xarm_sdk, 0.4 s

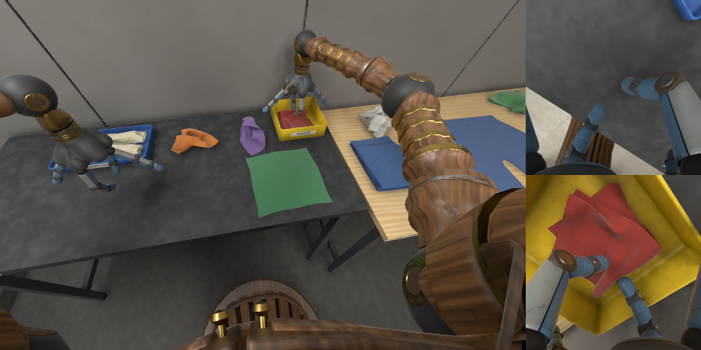R 879 -303 53, 0 -1 -100, 100 1 0, 28, tips 0 -24 179, 146 0 158, 0 24 179, -146 0 157. L 550 387 129, 0 0 -100, 100 0 0, 40, tips 0 30 179, 146 0 157, 0 -30 179, -146 0 158. Base. Head -10 54. Camera 109 -12 650, 58 -10 -81, -17 -99 0
right.set_servo_cartesian([879.4, -302.5, 53.3, -179.9, 0.4, 90.3])
right.set_gripper_position(122)
right.move_thumb(0.0, -23.7, 178.6)
right.move_index(146.1, -0.1, 157.5)
right.move_middle(-0.1, 23.9, 179.0)
right.move_ring(-146.3, -0.1, 157.3)
left.set_servo_cartesian([550.1, 387.1, 128.9, -179.8, 0.0, 89.9])
left.set_gripper_position(176)
left.move_thumb(0.0, 30.0, 179.2)
left.move_index(146.0, -0.1, 157.1)
left.move_middle(-0.4, -30.0, 178.7)
left.move_ring(-145.6, 0.1, 157.6)
base.move(0.0, 0.0, 0.0)
head.move(-9.9, 54.0)

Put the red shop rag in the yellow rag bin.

right.set_servo_cartesian([879.8, -302.4, 57.1, -179.8, 0.4, 90.3])
right.set_gripper_position(128)
right.move_thumb(0.0, -25.1, 178.6)
right.move_index(146.0, -0.1, 157.6)
right.move_middle(0.0, 25.5, 178.9)
right.move_ring(-146.3, -0.2, 157.5)
left.set_servo_cartesian([550.3, 387.3, 128.8, -179.8, 0.0, 89.9])
left.move_thumb(0.0, 30.4, 178.9)
left.move_index(145.6, -0.1, 157.0)
left.move_ring(-146.3, 0.1, 157.4)
base.move(0.0, -0.1, 0.0)
